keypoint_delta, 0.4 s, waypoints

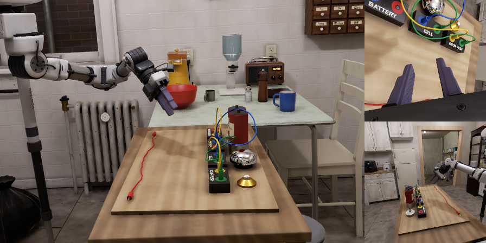R -50 308 1289, 52 74 -43, 35 -64 -69, 34. Camera 496, -1 26 96, 100 4 0

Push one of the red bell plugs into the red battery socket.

R487496393427513474463524495
